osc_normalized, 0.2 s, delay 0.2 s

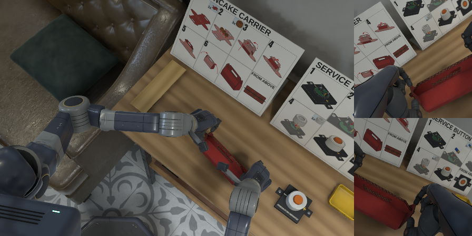R 569 -137 83, 1 20 -98, 100 -3 0, 18, tips 16 23 107, 17 68 108, 7 45 62, -10 43 56, -22 42 51. L 575 42 82, 0 -18 -98, -100 3 0, 18, tips 16 -23 107, 17 -68 108, 6 -45 63, -10 -43 55, -22 -42 51. Base. Camera 202 -188 1291, 26 26 -93, 73 -69 1

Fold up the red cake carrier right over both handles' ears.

[-0.002, 0.004, 0.002, 0.011, -0.007, 0.000, 0.93, -0.001, 0.013, -0.006, 0.000, -0.013, -0.011, 0.000, 0.000, 0.000, 0.000, 0.000, 0.000, 0.000, 0.000, 0.000, 0.002, -0.006, 0.001, 0.000, 0.000, 0.000, 0.92, 0.000, 0.000, 0.000, 0.000, 0.000, 0.000, 0.000, 0.000, 0.000, 0.000, 0.000, 0.000, 0.000, 0.000, 0.000, 0.000, 0.000, 0.000]
